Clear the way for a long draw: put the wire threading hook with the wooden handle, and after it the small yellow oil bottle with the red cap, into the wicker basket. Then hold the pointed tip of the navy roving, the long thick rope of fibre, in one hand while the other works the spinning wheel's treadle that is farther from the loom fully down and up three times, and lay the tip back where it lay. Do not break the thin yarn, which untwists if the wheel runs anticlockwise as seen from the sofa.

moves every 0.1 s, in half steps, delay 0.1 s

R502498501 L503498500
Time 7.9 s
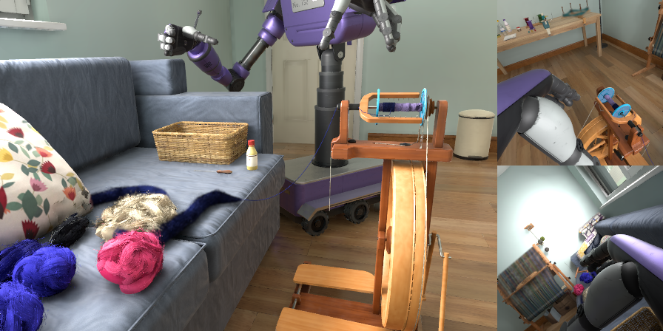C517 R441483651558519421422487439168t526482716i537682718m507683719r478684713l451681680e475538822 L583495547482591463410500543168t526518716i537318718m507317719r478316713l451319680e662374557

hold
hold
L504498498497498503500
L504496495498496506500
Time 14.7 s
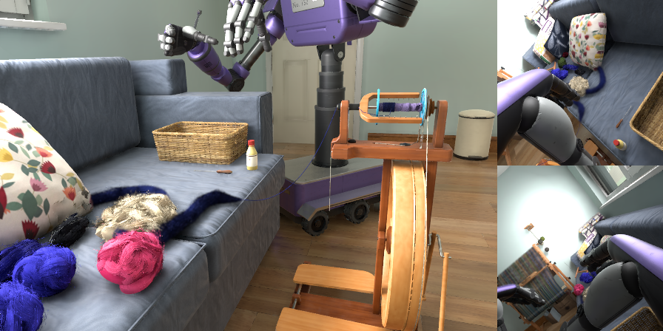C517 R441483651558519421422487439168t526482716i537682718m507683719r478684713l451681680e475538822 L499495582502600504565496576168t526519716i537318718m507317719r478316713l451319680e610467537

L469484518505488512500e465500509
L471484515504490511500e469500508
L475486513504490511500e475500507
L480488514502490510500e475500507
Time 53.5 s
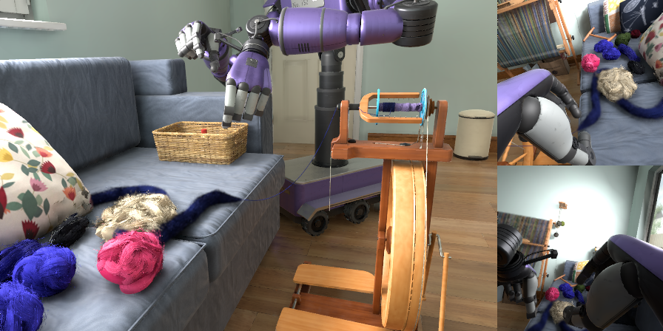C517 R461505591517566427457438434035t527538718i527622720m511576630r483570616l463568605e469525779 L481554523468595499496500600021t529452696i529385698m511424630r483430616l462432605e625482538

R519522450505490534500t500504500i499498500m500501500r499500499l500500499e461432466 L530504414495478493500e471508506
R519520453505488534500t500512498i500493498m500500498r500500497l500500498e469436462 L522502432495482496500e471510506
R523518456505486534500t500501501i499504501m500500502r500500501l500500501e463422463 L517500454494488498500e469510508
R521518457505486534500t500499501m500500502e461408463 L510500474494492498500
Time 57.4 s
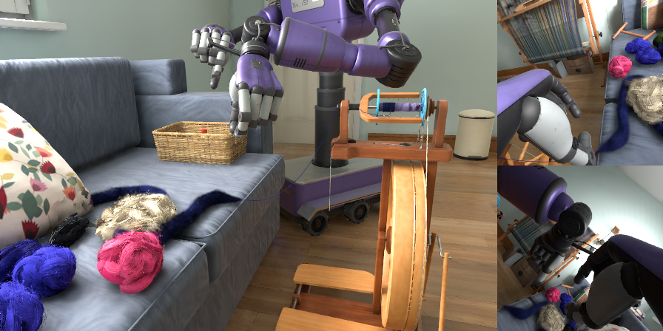C517 R470517566487574434518437425028t526544718i534620720m506576630r483570615l462569604e454488759 L488556501475596491478504598021t529452696i529385698m511424630r483430616l462432605e620512553

Rm499500500
R504502501 L502500501
R504512501e497496492 L502510501e472542526
R504528501e494510492 L504528501e465582544
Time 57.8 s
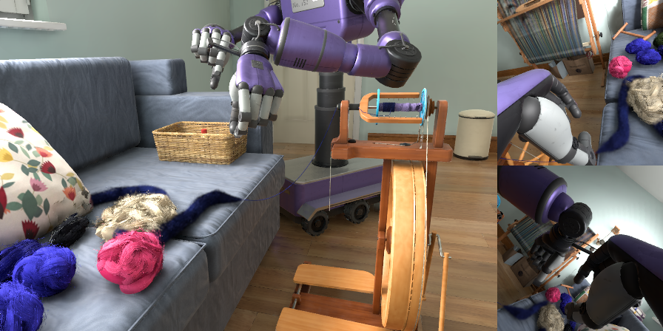C517 R470517566487574434518437425028t526544718i534620720m505576630r483570615l462569604e454488759 L488556501475596490478504597021t529452696i529385698m511424630r483430616l462432605e620512553

R503548503501500498500e491528492 L503552503501500498500e461604551
R502558501i500500499m499500500e491538492 L502560501e458608554
R503552503e491538492 L500550503e459598550
R504544501m499500500e491536492 L500542503e463586542
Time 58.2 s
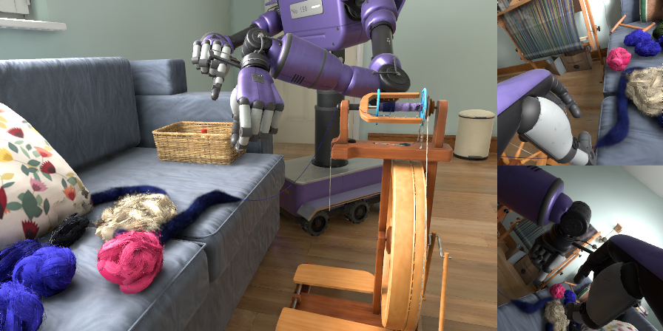C517 R470528566488575435518437424028t526544718i535620719m505576630r483570615l462569604e453494759 L489567501476597493479502598021t529452696i529385698m511424630r483430616l462432605e616531562

R504538501i500500501e489532491 L502536501e464576535
R503538503m499500500e489532491 L502538501e461574535
R503536503e489532491 L500538500e460576540
R504534501i500499500m499500501e489532491 L500536500e456576544
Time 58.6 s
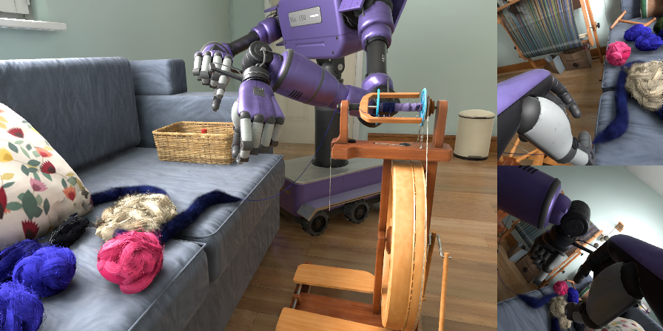C517 R470537566488575435518437424028t526544718i535621720m504576629r483570615l462569604e451504758 L489575501475597492479503598021t529452696i529385698m511424630r483430616l462432605e612548569

R503528500m499500501e487526491 L499528502e452576546
R502514501i500499499e484516491 L499514502e446570546
R502500501e488498492 L499498502496498502500e453544541
R504494501499500502500e497488495 Le469514523
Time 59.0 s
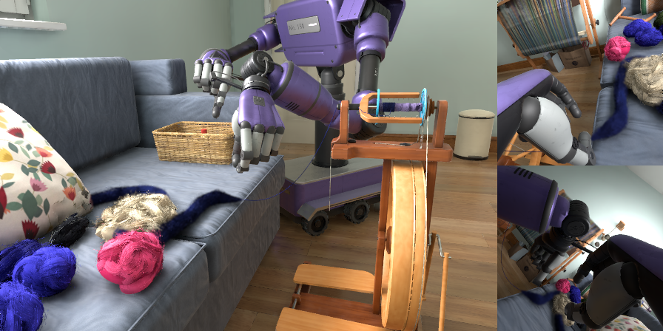C517 R470543566488575435518437425027t526544718i536620720m504576630r482570615l462569604e448512758 L489581501475596492479502598021t529452696i529385698m511424630r483430616l462432605e605564577

Re501486493 L500490500497498500500
R503504503 L502500501
hold
hold
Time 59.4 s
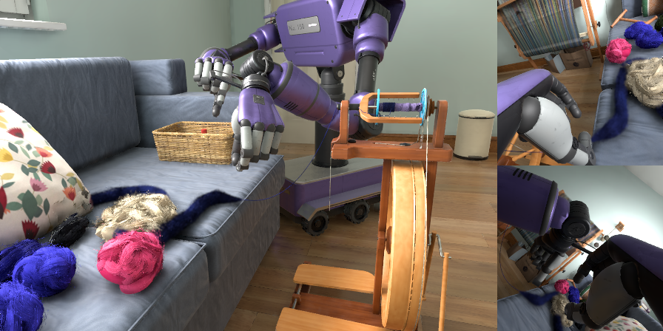C517 R470542566487574434518437425028t526544718i536620719m504576630r482570615l462569604e447510758 L488580501475596491478504597021t529452696i529385698m511424630r483430616l462432605e603566580

hold
hold
hold
hold
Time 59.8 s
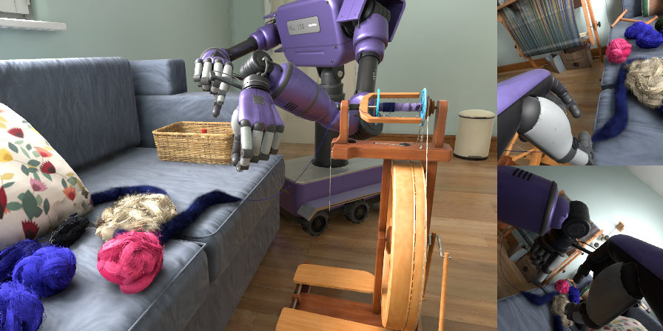C517 R470542566487574434518436425028t526544718i536620719m504576630r482570615l462569604e447510758 L488580501475596491478504597021t529452696i529385698m511424630r483430616l462432605e603566580

hold
hold
hold
hold
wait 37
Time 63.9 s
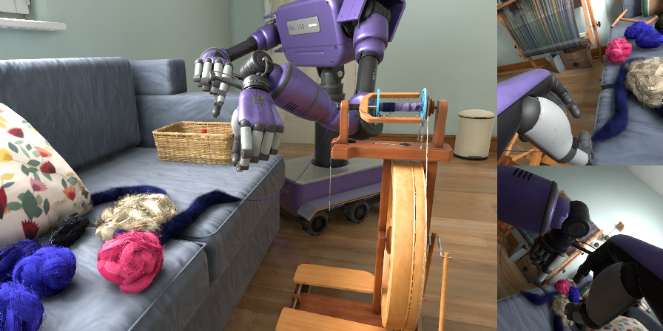C517 R470542566487574434518436425028t526544718i536620719m504576630r482570615l462569604e447510758 L488580501475596491478504597021t529452696i529385698m511424630r483430616l462432605e603566580

hold
hold
hold
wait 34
R503500503 L500504500
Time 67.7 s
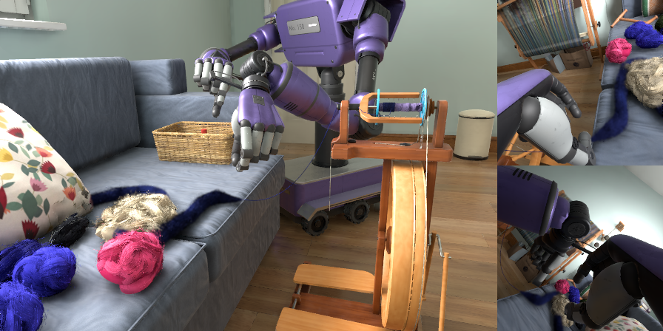C517 R470542566487574434518436425028t526544718i536620719m504576630r482570615l462569604e447510758 L488580501475596491478504597021t529452696i529385698m511424630r483430616l462432605e603566580

R503504503 L497514497
R502510501 L493528496500498500500
R502514501 L491538495500496500500
R500516503 L490544496
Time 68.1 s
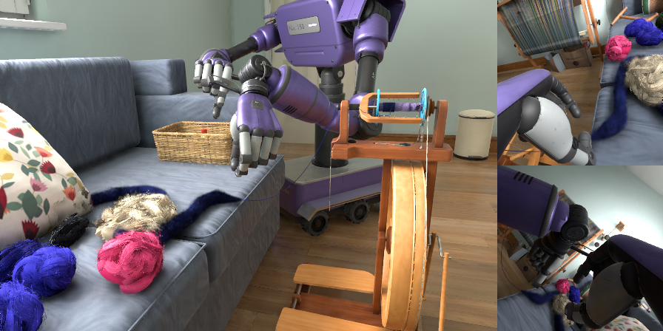C517 R470544566487574434518437425028t526544718i536620719m504576630r482570615l462569604e447511758 L487585500475596491477503597021t529452696i529385698m511424630r483430616l462432605e602567581

R500516503 L490548496499496502500
R500516503 L493548496
R502516504499498502500 L497546497
R502510504 L500538500
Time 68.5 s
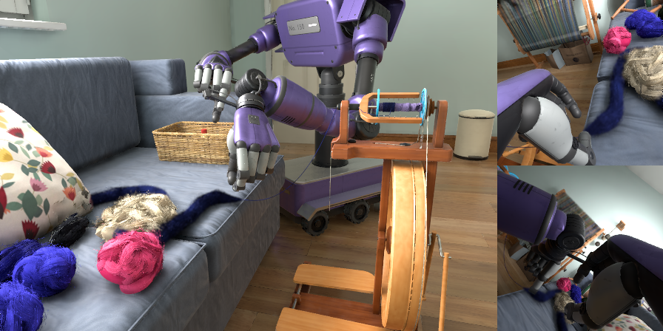C517 R470547566487574434518436425028t526544718i536620719m504576630r482570615l462569604e448514759 L485595499476597491475503597021t529452696i529385698m511424630r483430616l462432605e601569584

R502506501500500500500 L500532500e500504506
L502524501
L503518500
L502512501
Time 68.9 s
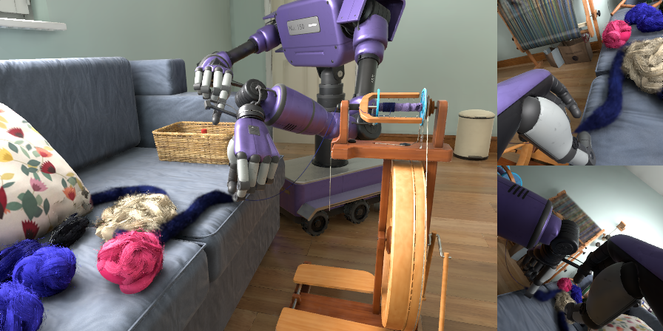C517 R470549566487574434519436425028t526544718i536620719m504576630r482570615l462569604e449515759 L485602499475596490475504597021t529452696i529385698m511424630r483430616l462432605e603570586

L502506501
hold
hold
Lt500494500i500504500
Lt500493500i500505500
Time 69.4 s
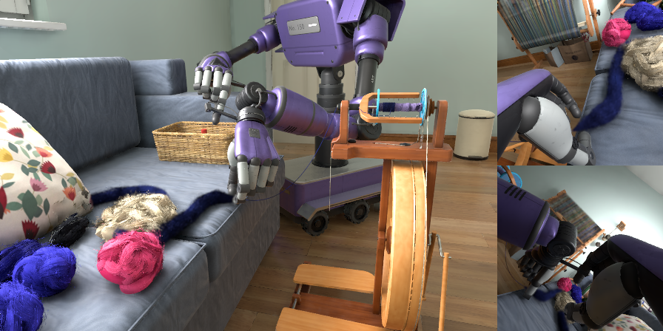C517 R469549567487574434519436425028t526544718i536620719m504576630r482570615l462569604e449515759 L485604499475596490475504597021t529452696i529385698m511424630r483430616l462432605e604571586

hold
Li500505500
Li500505500
Lt501499500i501505500
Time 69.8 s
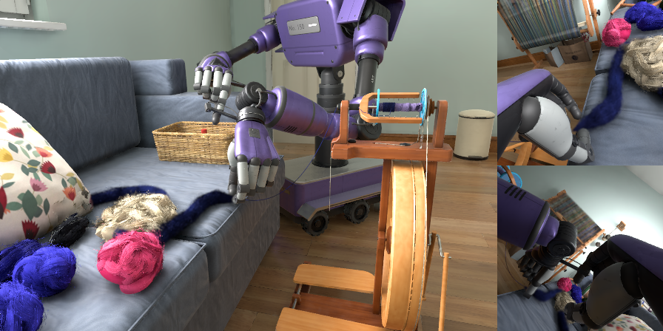C517 R469549567487574434519436425028t526544718i536620719m504576630r482570615l462569604e449515759 L485604499475596490475504597012t529445696i530389698m511424630r483430616l462432605e604571586

Lt501498500i501506500
Lt500497500
Lt500497500i500506500
Lt500497500i501506500
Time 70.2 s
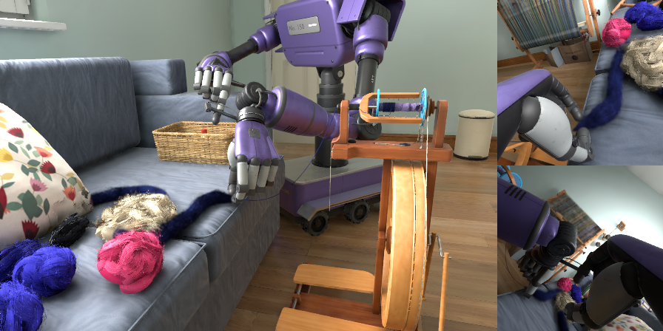C517 R469549567487574434519436425028t526544718i536620719m504576630r482570615l462569604e449515759 L485604499475596490475504597007t530443696i531396698m511424630r483430616l462432605e604571586

Lt500497500i501506499l501500500
Lt500497500i501506499m499499500
Lt500496500i501505500
Lt500496500i501505500
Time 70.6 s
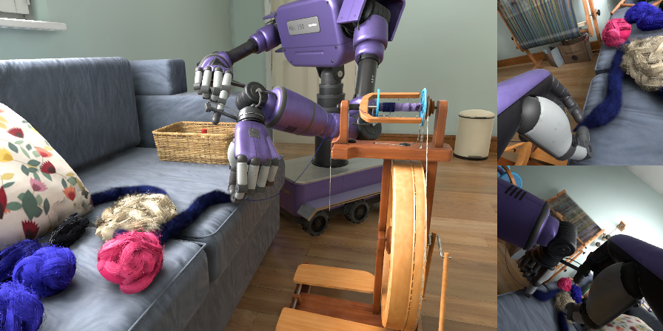C517 R470549567487574434519436425028t526544718i536620719m504576630r482570615l462569604e449515759 L485604499475596490475504597000t529439696i532402698m511424630r483430616l463432605e604571586

Lt500496500i500501500
Lt500499499i500503498r500500499l500500499
Lt500498498i499504497m501500496r500499496l500500497
Lt500497498i500506497m501500495r500500495l500499496
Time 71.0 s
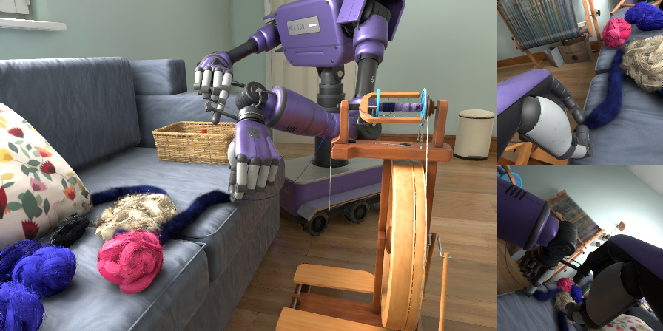C517 R470549567487574434519436425028t526544718i536620719m504576630r482570615l462569604e449515759 L485604499475596490475504597000t529436696i532404699m510424630r483430616l463432605e604571586

Li500505499m501500495r500499495l501499496
Lm500500496r499499496l501499497
Lt501495499m500500497l500500498
Lt501494499i501505498m500500497r500499497l500500498
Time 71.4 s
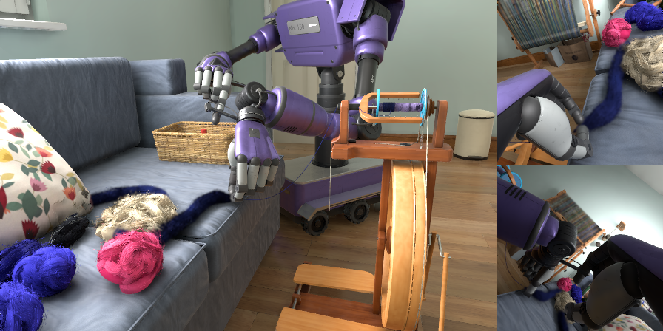C517 R470549567487574434519436425028t526544718i536620719m504576630r482570615l462569604e449515759 L485604499475596490475504597000t529437695i532406698m512423624r483429610l463430599e604571586

Lt501493498i501505497m500500496r500499497l500500497
R502498501
Lt500494498i501506497m499500497r500499497l501499498
hold
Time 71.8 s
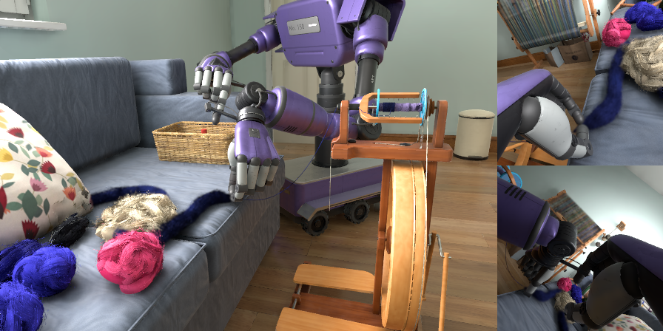C517 R469549567487574434519436425028t526544718i536620719m504576630r482570615l462569604e449515759 L485604499475596490475504597000t530436696i532406698m512423619r483428606l462430596e604571586

R502498501
hold
hold
hold
